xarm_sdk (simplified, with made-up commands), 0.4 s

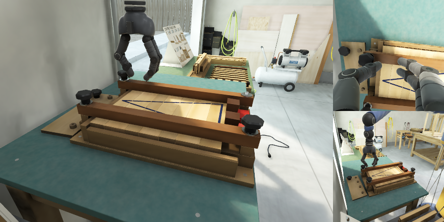R 832 -150 128, 1 0 -100, -95 -31 -1, 40, tips 0 -29 175, 15 33 178, -15 33 178. Base. Camera 416 316 310, 49 -74 -46, -83 -55 1
arm.set_servo_cartesian([832.0, -149.7, 128.5, -179.5, -0.3, -71.8])
arm.set_gripper_position(221)
arm.move_thumb(0.0, -28.8, 175.3)
arm.move_index(15.2, 33.3, 178.1)
arm.move_middle(-15.2, 33.1, 177.9)
base.move(0.0, 0.0, 0.0)

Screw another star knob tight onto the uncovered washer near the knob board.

arm.set_servo_cartesian([875.7, -128.5, 126.6, -179.8, -0.2, -71.4])
arm.set_gripper_position(269)
arm.move_thumb(0.0, -38.0, 177.1)
arm.move_index(15.2, 33.8, 178.3)
arm.move_middle(-15.2, 34.0, 177.8)
base.move(0.1, 0.0, 0.0)
